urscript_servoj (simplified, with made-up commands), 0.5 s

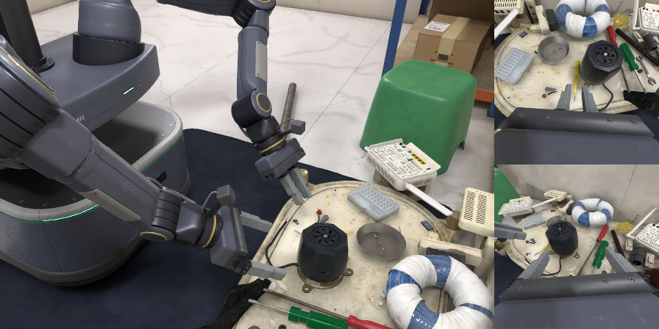R joints 22 85 13 91 142 38 -31, 568 -56 202, 70 51 -50, 59 -81 0, 110. L joints 45 94 44 96 22 -46 81, 555 139 179, 63 -13 -76, -20 -98 0, 20. Torso joints 39. Camera 784 -571 790, -37 72 -58, 89 46 0
right: servoj([0.3814, 1.4913, 0.2262, 1.5846, 2.4867, 0.6556, -0.5439])
right: rq_move(0)
left: servoj([0.7824, 1.6378, 0.7643, 1.6676, 0.3767, -0.7970, 1.4088])
left: rq_move(210)
set_torso([0.039])

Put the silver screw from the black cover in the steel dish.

right: servoj([0.3053, 1.5782, 0.2298, 1.4957, 2.5602, 0.6607, -0.5676])
left: servoj([0.5109, 1.5305, 0.8967, 1.4682, 1.0827, -0.9802, 1.2187])
set_torso([0.042])
